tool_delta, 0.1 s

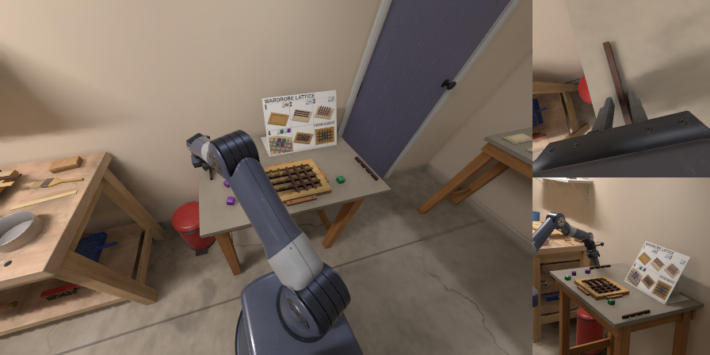R -284 623 641, -10 92 37, 97 0 26, 28. Base. Camera 653, 0 73 68, 100 0 0

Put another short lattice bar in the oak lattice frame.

R498501510500500500500 B500500500
